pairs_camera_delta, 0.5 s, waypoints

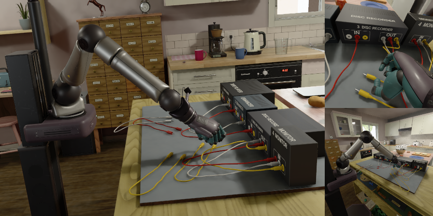R 184 123 1323, 24 75 62, 92 4 -40, 11, tips 18 28 107, 18 66 108, 6 43 74, -10 40 66, -21 40 59. Base. Camera 547, -8 -96 -28

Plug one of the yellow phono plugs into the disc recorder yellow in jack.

position x=+10 y=+33 z=+26 rotation rx=+0.3 ry=-0.4 rz=-0.3 grip=-10 thumb thumb_x=+0 thumb_y=+5 thumb_z=+0 index index_x=+1 index_y=-10 index_z=+0 middle middle_x=+0 middle_y=+0 middle_z=+0 ring ring_x=+0 ring_y=+0 ring_z=+0 little little_x=+0 little_y=+0 little_z=+0
